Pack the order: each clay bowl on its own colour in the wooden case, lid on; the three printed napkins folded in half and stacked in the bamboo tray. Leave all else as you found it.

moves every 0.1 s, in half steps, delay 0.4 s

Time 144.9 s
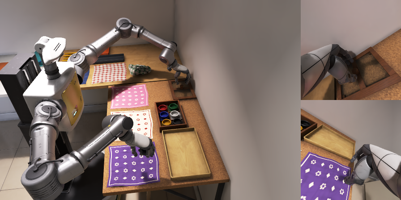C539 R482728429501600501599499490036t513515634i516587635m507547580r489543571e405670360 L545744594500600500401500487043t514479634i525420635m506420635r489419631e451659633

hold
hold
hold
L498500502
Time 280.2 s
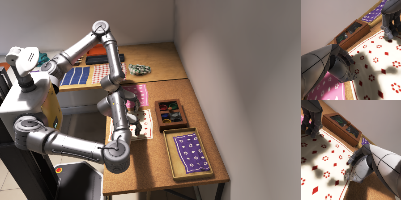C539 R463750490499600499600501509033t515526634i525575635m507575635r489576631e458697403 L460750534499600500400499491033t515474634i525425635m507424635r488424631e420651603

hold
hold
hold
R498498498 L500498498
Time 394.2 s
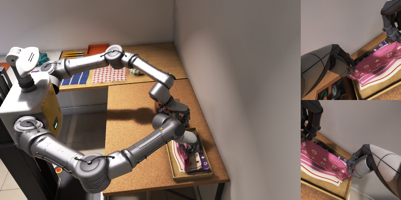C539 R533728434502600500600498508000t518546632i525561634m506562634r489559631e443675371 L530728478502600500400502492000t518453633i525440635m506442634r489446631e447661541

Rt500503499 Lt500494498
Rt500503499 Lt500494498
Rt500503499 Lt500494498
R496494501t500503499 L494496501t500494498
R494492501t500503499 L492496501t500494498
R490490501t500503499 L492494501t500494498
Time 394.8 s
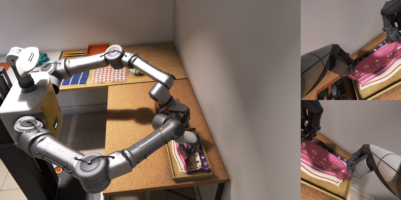C539 R533728434502600500600498508000t518546632i525561634m506562634r489559631e443675371 L530728478502600500400502492000t518453633i525440635m506442634r489446631e447661541

R490490501t500503499 L490494503500498500500t500494498
R488490500t500503499 L488494502t500494498
R486492502t500503499 L488496500t500494498
R486492500t500503499 L488496500t500494498
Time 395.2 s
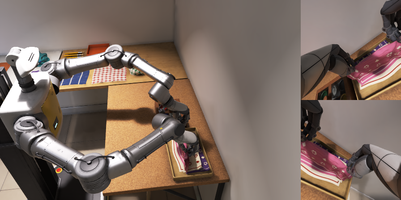C539 R533728434502600500600498508000t518546632i525561634m506562634r489559631e443675371 L530728478502600500400502492000t518453633i525440635m506442634r489446631e447661541

R486494500t500503499 L488496502t500494498
R484498502t500503499 L488498502t500494498
R484500502t500503499 L488498500t500494498
R486500500t500503499 L488498500t500494498
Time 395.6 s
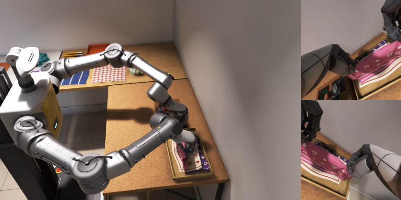C539 R530726434502600500600498508000t518546632i525561634m506562634r489559631e442674370 L528727478502600500400502491000t518453633i525440635m506442634r489446631e446660542

R490504501t500503499 L490502501t500494498
R496506501t500503499 L494506501t500494498
R500508502t500503499 L496508501t500494498
R502510502t500503499 L497508504t500494498
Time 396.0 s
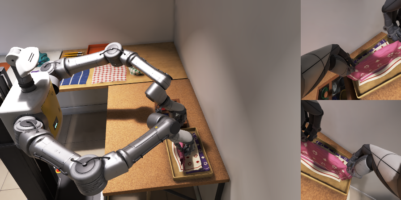C539 R528726434502600500600498508000t518546632i525561634m506562634r489559631e441673368 L526727478502600500400502491000t518453633i525440635m506442634r489446631e446658543

R504508503t500503499 L500508502t500494498
R506506503t500503499 L502506502t500494498
R506506503t500503499 L500504502t500494498
R506506503t500503499 L500504502t500494498
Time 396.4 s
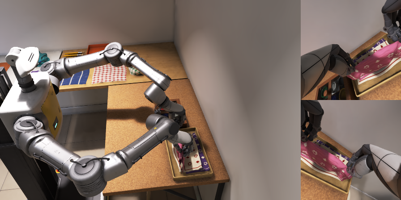C539 R527728434502600500600498508000t518546632i525561634m506562634r489559631e440674368 L525728477502600500400502491000t518453633i525440635m506442634r489446631e446659543

Rt500503499 L500502502t500494498
R500500500t500503499 Lt500494498
Rt500503499 Lt500494498
R498498502t500503499 Lt500494498
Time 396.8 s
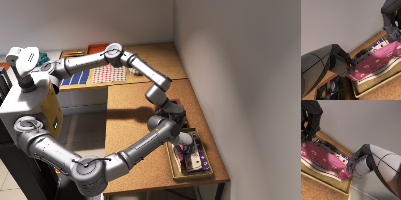C539 R528730434502600500600498508000t518546632i525561634m506562634r489559631e441675368 L525730477502600500400502491000t518453633i525440635m506442634r489446631e446660543

Rt500503499 Lt500494498
Rt500503499 L497500504t500494498
Rt500503499 Lt500494498
Rt500503499 L498498502t500494498
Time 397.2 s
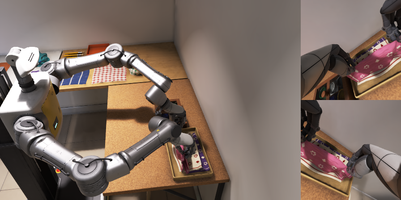C539 R529731434502600500600498508000t518546632i525561634m506562634r489559631e442676369 L526731477502600500400502491000t518453633i525440635m506442634r489446631e446660543

Rt500503499 L498498502t500494498
Rt500503499 Lt500494498
Rt500503499 Lt500494498
Rt500503499 L498498502t500494498
Rt500503499 Lt500494498
Rt500503499 L498498502t500494498
R498496502t500503499 Lt500494498
Rt500503499 L498496502t500494498
R496492501t500503499 L496492501t500494498
R496488501t500503499 L496488501t500494498
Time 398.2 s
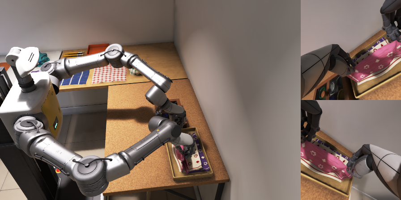C539 R529731434502600500600498508000t518546632i525561634m506562634r489559631e442676369 L526731478502600500400502491000t518453633i525440635m506442634r489446631e446660543

R496486501t500503499 L496486501t500494498
R496486501t500503499 L496484501t500494498
R498488502498498500500t500503499 L495482503t500494498
R502490502t500503499 L495482503t500495498
R506496503500500500500t500503499 L500490502t500495498
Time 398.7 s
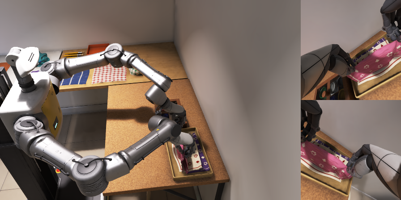C539 R529729434502600500600498508000t518546632i525561634m506562634r489559631e441675369 L526730478502600500400502491000t518453633i525440635m506442634r489446631e446660543

R508502503t500503499 L506500501t500494498
R508506503t500503499 L508506501t500494498
R508506503t500503499 L510506503498502500500t500494498
R508506503t500503499 L508506503t500494498
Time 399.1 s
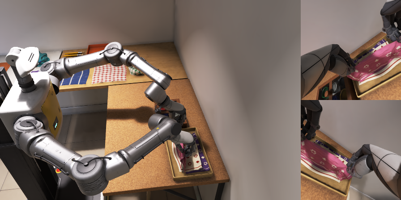C539 R529728434502600499600498509000t518546632i525561634m506562634r489559631e442674369 L525727478502600500400502491000t518453633i525440635m506442634r489446631e446658543

R508506503t500503499 L507506505t500494498
R508506503t500503499 L508508503t500494498
R508506501t500503499 L508510503t500494498
R508506501t500503499 L508510503t500494498
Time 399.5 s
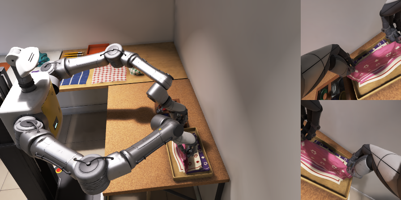C539 R532729434502600500600498509000t518546632i525561634m506562634r489559631e443675370 L528728478502600500400502492000t518453633i525440635m506442634r489446631e446660543

R506506503t500503499 L508508503t500494498
R506508503t500503499 L506508503t500494498
R506508503t500503499 L504510503t500494498
R504508503t500503499 L504510503t500494498
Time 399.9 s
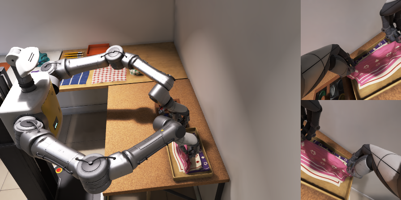C539 R534731434502600500600498509000t518546632i525561634m506562634r489559631e444677372 L530730478502600500400502492000t518453633i525440635m506442634r489446631e447662542

R504506503t500503499 L504508503t500494498
R502504500t500503499 L502506502t500494498
R500502500t500503499 L500504502t500494498
R500500502t500503499 Lt500494498
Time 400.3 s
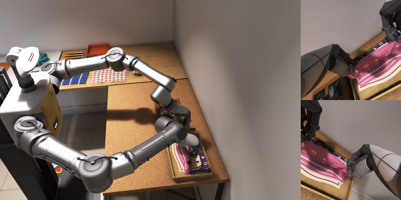C539 R536733435502600500600498509000t518546632i525561634m506562634r489559631e445678373 L532733478502600500400502492000t518453633i525440635m506442634r489446631e447665541

Rt500503499 Lt500494498
Rt500503499 Lt500494498
Rt500503499 Lt500494498
Rt500503499 Lt500494498
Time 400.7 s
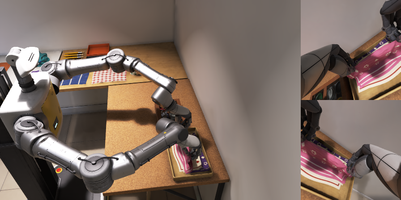C539 R537735435502600500600498509000t518546632i525561634m506562634r489559631e445679374 L533735478502600500400502492000t518453633i525440635m506442634r489446631e448666540

Rt500503499 Lt500494498
Rt500503499 Lt500494498
Rt500503499 L498496502t500494498
Rt500503499 Lt500494498
Rt500503499 Lt500494498
Rt500503499 L496498501t500494498
Rt500503499 Lt500494498
Rt500503499 Lt500494498
R498498502t500503499 L498498502t500494498
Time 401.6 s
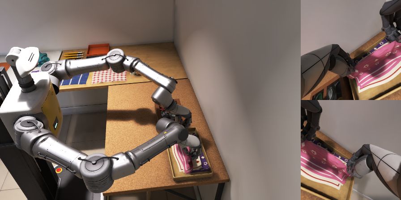C539 R537735435502600500600498509000t518546632i525561634m506562634r489559631e445679374 L533734478502600500400502492000t518453633i525440635m506442634r489446631e448666540

R500502502t500503499 L500502502t500494498
R504506503t500503499 L504506503t500494498
R508508503t500503499 L508508503t500494498
R512508504t500503499 L508510503t500494498
R512510502t500503499 L510512503500498500500t500494498
R512512504t500503499 L510514503t500494498
R512512502t500503499 L510512503t500494498
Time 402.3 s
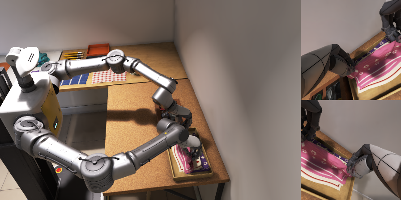C539 R538736435502600500600498509000t518546632i525561634m506562634r489559631e446679374 L534735478502600500400502492000t518453633i525440635m506442634r489446631e448667539

R512512504t500503499 L510512503t500494498
R510510503t500503499 L510512503500500498500t500494498
R510510503t500503499 L510512503t500494498
R512510502t500503499 L510512503t500494498
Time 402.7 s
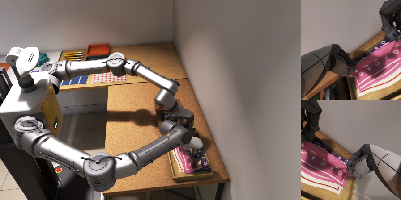C539 R541739435502600500600498509000t518546632i525561634m506562634r489559631e447681376 L536739479501600500400501491000t518453633i525440635m506442634r489446631e448670537

R512512502t500503499 L510512503t500494498
R512512502t500503499 L510512503t500494498
R512510502t500503499 L510510501t500494498
R514510502t500503499 L510510501t500494498
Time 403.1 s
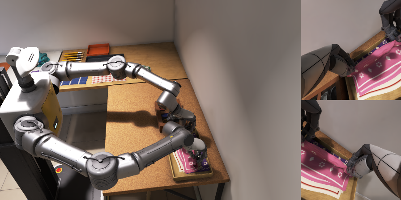C539 R544742435502600500600498509000t518546632i525561634m506562634r489559631e449683379 L539742479502600500400502491000t518453633i525440635m506442634r489446631e448674535

R514510504t500503499 L510510503t500494498
R512510504t500503499 L510512501t500494498
R512510502t500503499 L512510504t500494498
R512510502t500503499 L510510501t500494498
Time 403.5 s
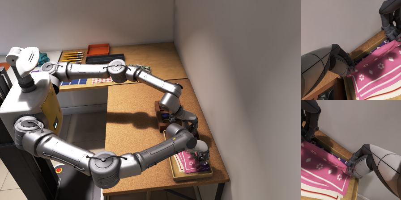C539 R547745435502600500600499509000t518546632i525561634m506562634r489559631e450685381 L542745479502600500400502491000t518453633i525440635m506442634r489446631e448678532

R512508502t500503499 L508508503t500494498
R510506503t500503499 L506508503t500495498
Rt500503499 L503504505t500494498
R502500502t500503499 Lt500494498
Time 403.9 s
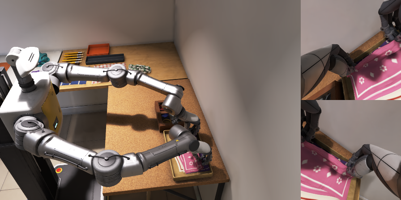C539 R550748436501600500600499509000t518546632i525561634m506562634r489559631e452688385 L546748479502600500400502491000t518453633i525440635m506442634r489446631e448682527

Rt500503499 L495498503t500494498
Rt500503499 Lt500494498
Rt500503499 Lt500494498
Rt500503499 Lt500494498
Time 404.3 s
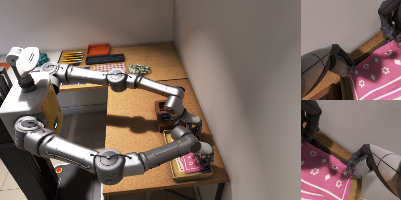C539 R552749436502600500600498509000t518546632i525561634m506562634r489559631e453689387 L548750479502600500400502491000t518453633i525440635m506442634r489446631e447686523

Rt500503499 Lt500494498
Rt500503499 Lt500494498
Rt500503499 L492496503t500494498
Rt500503499 L489496504t500494498
Rt500503499 Lt500494498
Rt500503499 Lt500494498
Rt500503499 Lt500494498
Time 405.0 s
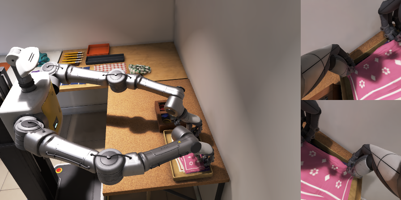C539 R553749436502600500600498509000t518546632i525561634m506562634r489559631e453689387 L548750479502600500400502491000t518453633i525440635m506442634r489446631e447686522

Rt500503499 Lt500494498
R498498502500500502500t500503499 L496498501502500502500t500494498
R498500502501500506500t500503499 L498498502501500506500t500494498
R500500502501500508500t500503499 L495500503499500508500t500494498
R500500502499500508500t500503499 Lt500494498
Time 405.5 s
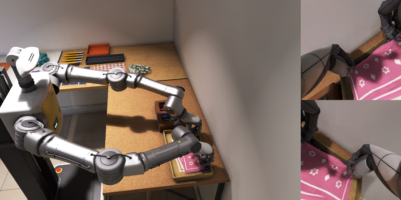C539 R553749436502600500600498509000t518546632i525561634m506562634r489559631e453689387 L547750480502600500400502491000t518453633i525440635m506442634r489446631e448685524

R499500504499500506500t499501500i500498500m501500500r499501500 L489500506500500502500t500497499i499504499m501500500r500499500
Rt499496501i500502501m500503501r499505500 Lt499504500i499499500m500496501r500493501
Rt498490502i500506501m500505501r500508500 Lt498511501i500494500m500491501r500491500
R496496501t498489502i500507501m500505501r500508500 Lt498512501i500492500m500491500r500491500
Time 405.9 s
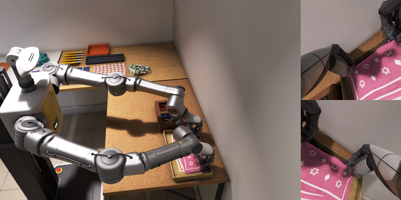C539 R553750436498600500600502509000t518546632i525561634m506562634r489559631e454690389 L548750479498600500400498491000t518453633i525440635m506442634r489446631e446689516

Lm500494500r500492500
Ri500502500
hold
hold
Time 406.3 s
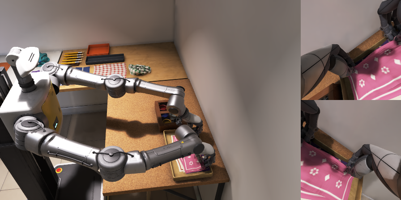C539 R553750436495600500599505509006t517542633i525563635m506564635r488563631e455690391 L548750480497600500400497491003t517458633i524439635m506438635r489440631e445689515

hold
hold
hold
hold
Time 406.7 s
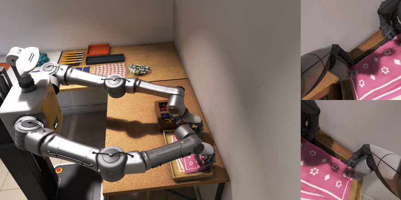C539 R553750436495600500599505509017t516534635i525567636m506567636r488568631e454690391 L548750479497600500400497491017t516466634i525432635m506432635r489432631e445689515

R500496502 L493496505
R504494501500500498500 L497492506501500496500
R506490501499500494500 L497490504501500494500
R508486503499500492500 L501486506499500492500
R508482503499500490500 L501484506499500490500
R508480503501500490500 L501482506499500490500
R506478503501500490500 L501476504499500490500
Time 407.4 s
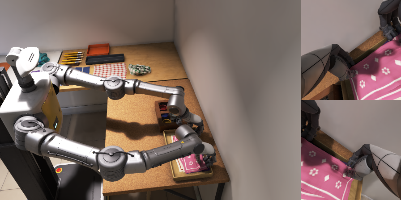C539 R554750436496600500599504509017t516534635i525568635m506567636r488568631e455690391 L549750479498600500400498491018t516466634i525432635m506432635r489432631e444690512

R504474501501500490500 L499472504501500490500
R498470500499500492500 L492470503501500492500
R492470501499500494500 L488468502499500494500
R488472502 L483472504
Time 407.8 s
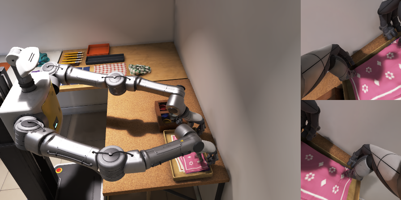C539 R556747437502600500600498509017t516534635i525568635m506567636r488568631e454689390 L551747480504600500400504491018t516466634i525432635m506432635r489432631e446687518

R484476502 L480476501
R484482502 L482484501
hold
L494496501
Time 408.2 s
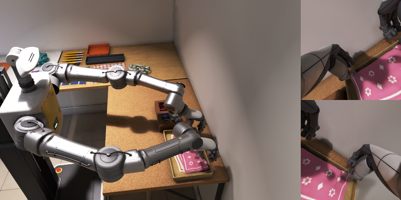C539 R557742436508600500599492509017t516534635i525568635m506567636r488568631e453686388 L551741480510599501401510491018t516466634i525432635m506432635r489432631e448681525

hold
hold
hold
hold
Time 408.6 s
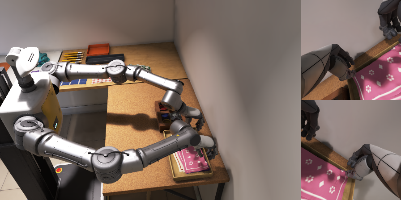C539 R555738436509600500599491509017t516534635i525568635m506567636r488568631e452684385 L549738480511599501401511491018t516466634i525432635m506432635r489432631e448676529

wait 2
R494492501t500499500i500501500m500501500r500501500 L492492503t500503500i500498500m500498500r500498500
R488486500t499495500i500504500m500505500r500504500 L488486502t499506500i500494500m500494500r500494500
R480476501500500502500t499492500i500508500m500508500r500508500 L477474505500500502500t499509500i500491500m500491500r500491500
R473470502t498490500i500510500m500510500r500510500 L467466503501500504500t498510500i500490500m500490500r500490500
R467462501501500504500t498489500i500511500m500511500r500511500 L463458505499500506500t498511500i500490500m500489500r500489500
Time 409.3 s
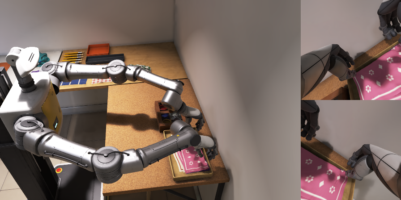C539 R555738436509600500599492509017t516534635i525568635m506567636r488568631e452684385 L549738480510599501401511491018t516466634i525432635m506432635r489432631e448676529

R464456501t498489500i500511500m500511500r500511500 L459454504499500508500t498511500i500489500m500489500r500489500
R462454500499500504500t498489499i500511500m500511500r500511500 L457452506t498511499i500489500m500489500r500489500
R460456500499500504500t498489499i500511500m500510500r500510500 L454454507501500506500t498511499i500489500m500490500r500490500
R458460500499500506500t498489500i500510500m500510500r500510500 L452458513501500506500t498511500i500490500m500490500r500490500
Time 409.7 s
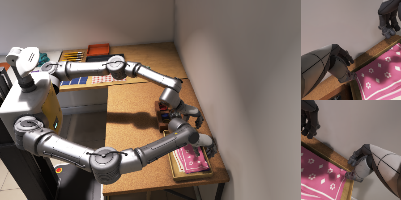C539 R551734436508600500599492509033t515526635i525575635m507575636r488576631e451681383 L545734480509600501401509491036t514475634i525423635m506423635r489423631e448671533

R455464502t498489500i500510500m500511500r500510500 L449464517499500506500t498511500i500490500m500489500r500489500
R451468503499500504500t498490500i500510500m500511500r500511500 L446470520t498510500i500489500m500489500r500489500
R449474503t498490500i500511500m500511500r500511500 L444478524499500504500t498510500i500490500m500489500r500489500
R447478502t498489500m500511500r500511500 L444482526t498510499i500490500m500489500r500490500
